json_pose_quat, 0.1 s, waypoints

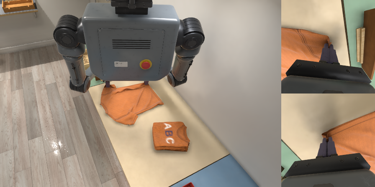R 444 -133 838, 0 0 -100, -97 -24 0, 6. L 424 169 827, 0 0 -100, 100 -8 0, 4. Base. Camera -685 13 1861, 70 -7 -71, -5 -100 5
{"right": {"position": [0.444, -0.133, 0.838], "rotation": [0.002, 0.788, -0.616, 0.001], "gripper": 0.006}, "left": {"position": [0.424, 0.169, 0.827], "rotation": [0.001, 0.734, 0.679, 0.001], "gripper": 0.004}, "base": [0.000, 0.000, 0.000]}

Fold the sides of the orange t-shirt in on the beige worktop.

{"right": {"position": [0.468, -0.126, 0.839], "rotation": [0.003, 0.818, -0.575, 0.001], "gripper": 0.007}, "left": {"rotation": [0.000, 0.735, 0.678, 0.002], "gripper": 0.001}}
